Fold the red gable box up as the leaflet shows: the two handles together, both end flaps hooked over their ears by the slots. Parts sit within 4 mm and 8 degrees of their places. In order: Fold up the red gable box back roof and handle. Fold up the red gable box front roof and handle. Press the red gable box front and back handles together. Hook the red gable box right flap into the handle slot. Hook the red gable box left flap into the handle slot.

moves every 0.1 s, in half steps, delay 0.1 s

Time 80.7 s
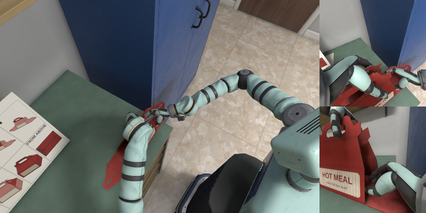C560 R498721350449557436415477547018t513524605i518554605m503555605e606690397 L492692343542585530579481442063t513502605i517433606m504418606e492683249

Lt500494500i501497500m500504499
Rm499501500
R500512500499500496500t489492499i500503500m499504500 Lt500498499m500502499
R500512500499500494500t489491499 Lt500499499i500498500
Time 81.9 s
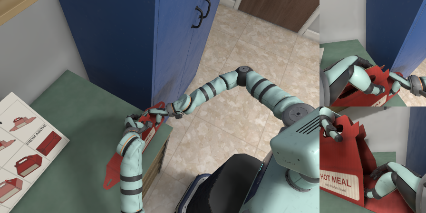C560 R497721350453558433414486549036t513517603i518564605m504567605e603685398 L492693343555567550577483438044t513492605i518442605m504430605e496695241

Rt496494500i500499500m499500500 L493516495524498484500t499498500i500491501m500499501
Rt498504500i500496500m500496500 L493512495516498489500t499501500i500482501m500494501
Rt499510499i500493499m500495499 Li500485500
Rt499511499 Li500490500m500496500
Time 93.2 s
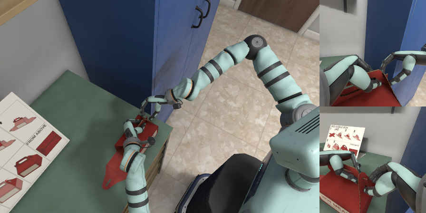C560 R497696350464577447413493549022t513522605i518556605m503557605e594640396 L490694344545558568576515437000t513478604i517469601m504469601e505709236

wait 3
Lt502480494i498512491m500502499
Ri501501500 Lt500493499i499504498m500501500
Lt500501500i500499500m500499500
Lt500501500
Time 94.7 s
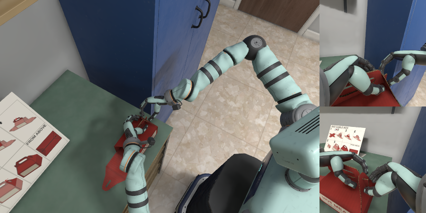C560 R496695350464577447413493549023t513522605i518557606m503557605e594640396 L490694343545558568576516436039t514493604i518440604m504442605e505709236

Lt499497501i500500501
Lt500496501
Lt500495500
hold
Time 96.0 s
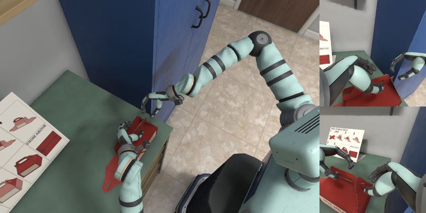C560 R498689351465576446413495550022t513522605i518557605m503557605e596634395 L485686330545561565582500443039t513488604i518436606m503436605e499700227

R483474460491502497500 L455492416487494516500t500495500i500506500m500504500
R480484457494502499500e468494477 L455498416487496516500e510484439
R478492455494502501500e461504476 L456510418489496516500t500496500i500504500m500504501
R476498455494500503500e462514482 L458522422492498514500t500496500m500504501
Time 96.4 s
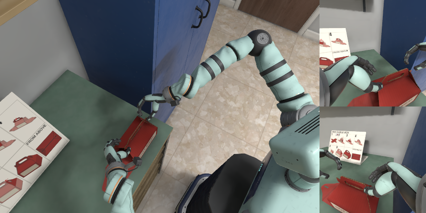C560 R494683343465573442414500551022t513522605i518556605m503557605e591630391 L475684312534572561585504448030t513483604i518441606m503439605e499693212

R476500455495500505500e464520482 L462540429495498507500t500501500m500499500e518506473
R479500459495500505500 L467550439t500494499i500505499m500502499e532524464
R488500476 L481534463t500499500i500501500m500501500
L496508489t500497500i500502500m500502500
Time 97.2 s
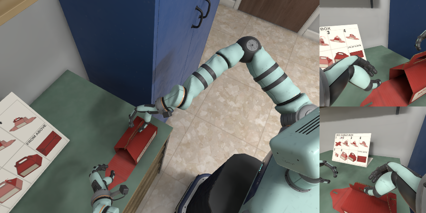C560 R487684332463570438414500551022t513522605i518556605m503557605e583633386 L465694295529576559586507449016t513475603i518447604m503445605e506697200

L504496499m500499500
hold
hold
L504496501
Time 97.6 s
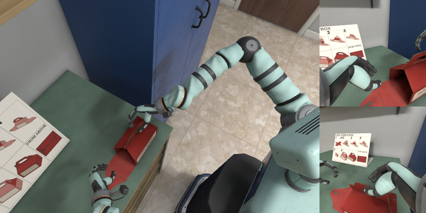C560 R487684332463570439414500551022t513522605i518556605m503557605e583633386 L465694295529576559586507449022t513478604i518443605m503443605e506697200

L504496501
hold
R498506490 L496510489
R489524473500498500500 L486536468498500502500
R481534463 L478554453
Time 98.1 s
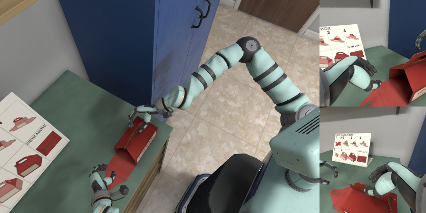C560 R487684331463570438414500551022t513522605i518556605m503557605e582634386 L464695294529576559586507449022t513478604i518443605m503443605e507697199

R481536461 L475558449
R484530468 L475558449500498500500e531532491
R492518479 L478558453
R498510490 L483554462
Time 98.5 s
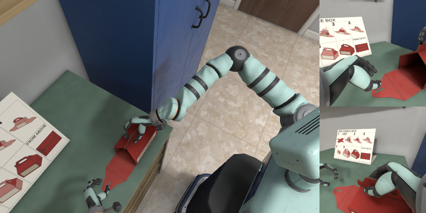C560 R482692323464570438414501551022t513522605i518556605m503557605e575641382 L458708283528576559586507449022t513478604i518443605m503443605e514704195

L492548479
L499534492
L502514498
hold
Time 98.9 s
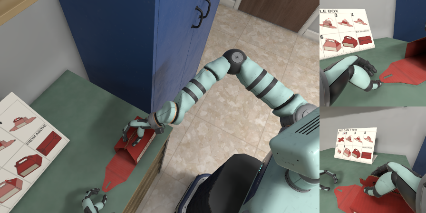C560 R481694322464570438414500551022t513522605i518556605m503557605e574643381 L456719278528576559586507449023t513478604i518443605m503443605e518708195

hold
Rt500506500i500496500m500495500
hold
Rt500506500i500495500m500495500
Rt500506500i500495500m500494500
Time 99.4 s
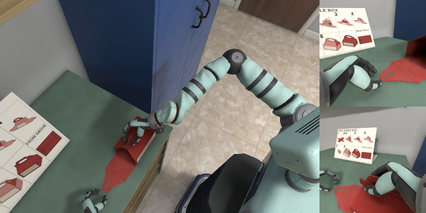C560 R481694322464570438414500551016t513526605i518554605m503554605e574643381 L456720277528576558586507449023t513478604i518443605m503443605e518708195

Rt500505500i500495500m500495500
Rt500506500i500495500m500494500
Rt500506500i500495500m500494500
Rt500505500i500495500m500494500
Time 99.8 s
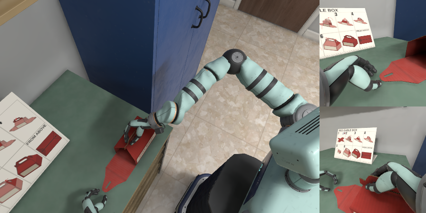C560 R481694322464570438414500551005t513531605i518549605m503548606e574643381 L456720277528576558586507449023t513478604i518443605m503443605e518708195

R505494503496498503500t500501499i500495500m500499499
R508488509493498505500t501513495i499494497m500495497
R511484514489500506500t503525488i498487493m501492495
R513484514487500506500t504533482i498482489m501489494
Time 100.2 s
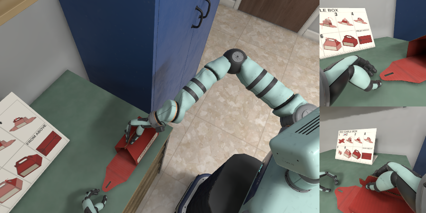C560 R482693323463568436413500550000t513533605i518544606m503545606e575644383 L456720277528576558586507449023t513478604i518443605m503443605e518708195

R510488510491500506500t504531483i499482490 L511496514
L522496535
R504496501498500500500 L528488548
L531476550e488506522
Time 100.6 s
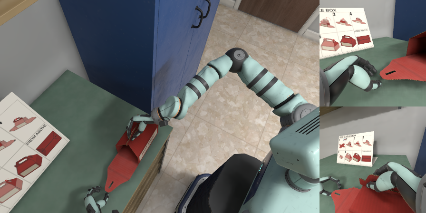C560 R483691325461562432414500550000t512535604i518544605m505545605e578647386 L458720281528576558586507450023t513478604i518443605m503443605e518709196

R502500498502500500500 L530456544e481496519
R498506490508500497500 L525432538e470478515
R496510487511500494500 L525424540e462470517
R495510485511500494500 L530428546e462470525
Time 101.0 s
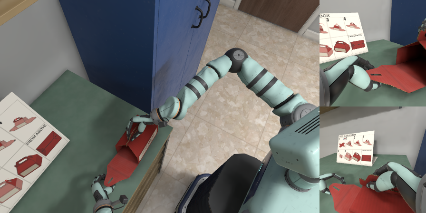C560 R483692324462564433414500550000t513535604i518544605m505545605e577646385 L463711291528576558586507450023t513478604i518443605m503443605e514707199

R496508489509500494500 L533440553500500500500e465478530
L534452555e468484538
L533466553
L528478548
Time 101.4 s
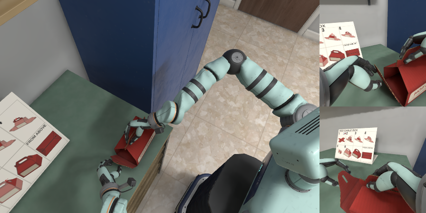C560 R481694322464569438413501550000t513535604i518544605m505545605e574644381 L470699302528576558586507450023t513478604i518443605m503443605e506702205

L522488533
L513492514
hold
hold
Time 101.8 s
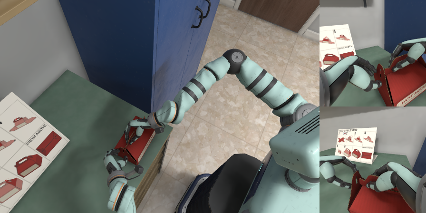C560 R481694322464569438414501550000t512535604i518544605m505545605e574644381 L474696309528576558586507450023t513478604i518443605m503443605e503701210

L502498500
Rt505530484m499488494
hold
R504498501
Rt506530483i498484491m503490494
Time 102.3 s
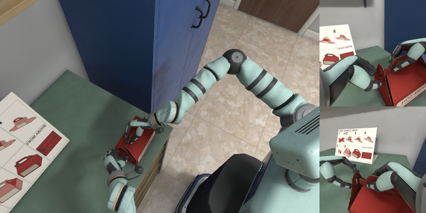C560 R481694322464569438414501550000t512535604i518544605m502545605e574644381 L474696309528576558586507450023t513478604i518443605m503443605e504701210

hold
hold
hold
Ri497484492m500488494 L507496507
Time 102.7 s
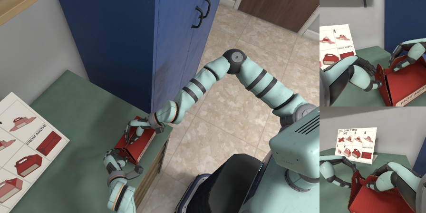C560 R481694322464569438414501550000t513535604i519544604m504545605e574644381 L474696309528576558586507450023t513478604i518443605m503443605e504701210

L511496514
L511496518
L514496520
L513496518
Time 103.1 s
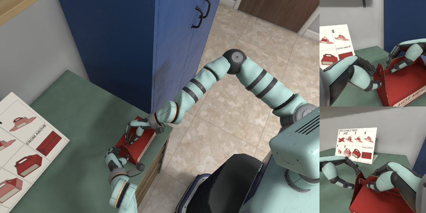C560 R481694322464569438413501550000t512535604i518544605m501545605e574644381 L475696311528576558586507450023t513478604i518443605m503443605e503701212

L513496516
L510496510
L505496505
hold
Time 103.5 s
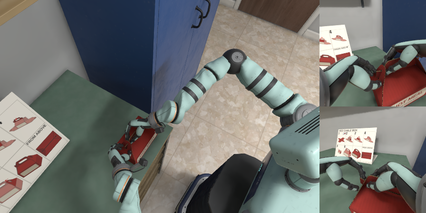C560 R482694322464569438414500550000t512535604i518544605m501545605e574644381 L477696314528576558586507450023t513478604i517443605m503443605e502701215

hold
Rt504523489i498487494m503491495
Rt501508497i499495498m501497499
Rt500499500i501500500m499500500
Rt500499500i502501500m499501500
Rt501499500i501502500m499502500
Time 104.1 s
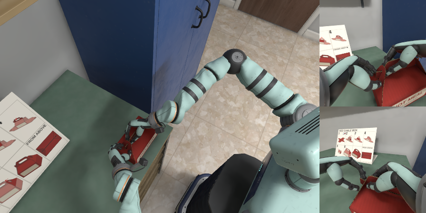C560 R482694322464569438414501550000t512534605i517545605m501546605e574644381 L477696315528576558586507450023t512478604i517444605m503443605e502701215

Rt501499500i500503500m500503500 Lt501499501i501499501
Rt501494500i500506500m500506500
Rt501488499i500512500m501511499
Rt500486500i500517501m501512500
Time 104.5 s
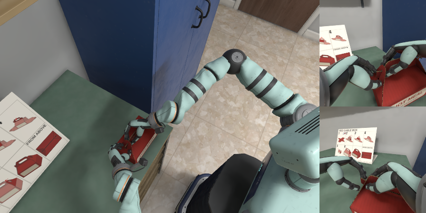C560 R482694322464569438414501550007t512530605i518549605m501550605e574644381 L477696315528576558586507450022t513478605i518443606m503443605e502701215

Rt500490500i500517500m502509500 Lt500501499
Ri500514500
Rm502501500
R505492503i500497500 L502494500i499501499
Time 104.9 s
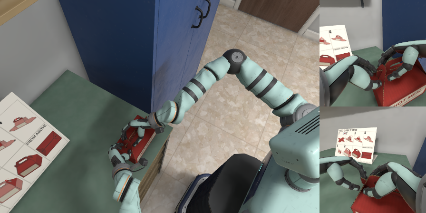C560 R481694322464569438414501550033t513518605i518567605m502561605e574644381 L477696315528576558586507450023t513478604i518442606m503443605e502701215

R513468516504502497500i500493501e510460498 L499486492
R523442530507502493500i500492501 L495476485
R531432539507502491500i500496500 L494468477
R535436549507502493500 L491464473498500500500
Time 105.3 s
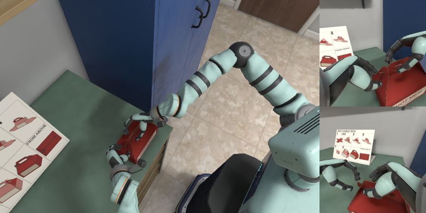C560 R484686327466572440414502551031t512518605i518562606m504561605e577635381 L476693312528576558586507450023t513479604i518444605m503443605e501700213

R541450560509502494500 L485460470494500499500
R547462571511500494500 L480456467492502499500e486462488
R550468577510498496500 L478456463492502499500
R550470577510500496500 L479456461492502499500
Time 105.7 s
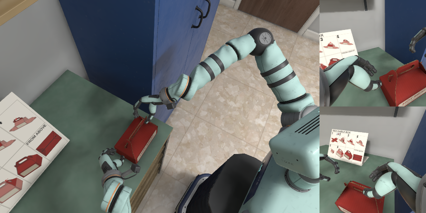C560 R493676341468577445415502552030t512518605i518561605m504561605e589623386 L472684305529579555586504449023t513479604i517444605m503443605e499692209

R550470577511500496500e561480524 L479454461490502500500
R547472571510498496500 L480456465492502499500
R530480544506498497500 L488472478494500499500
hold
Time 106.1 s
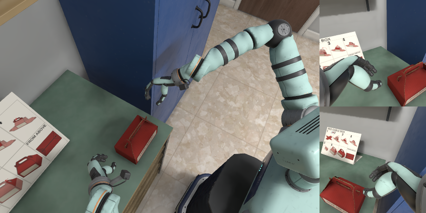C560 R503671356470581450415500552030t512518605i518561605m504561605e603619392 L467676297530582550585501447023t513479604i517443605m503443605e497682205

L500498500500500500500
hold
hold
hold
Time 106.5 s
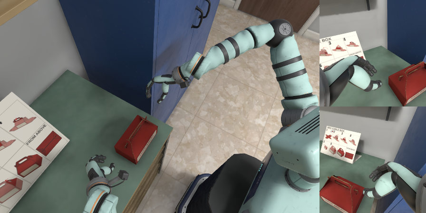C560 R503671357471582451414501552030t512518605i518561605m504561605e605619392 L466676297530582549585500448023t513479604i517443605m503443605e497681205

L506496501
R504496499
L504496499
hold
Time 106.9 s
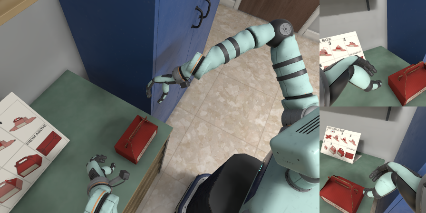C560 R503671357471582451414501552030t512518605i518561605m504561605e605619392 L467676297530582549585500448023t513479604i517443605m503443605e497681205

hold
hold
hold
hold
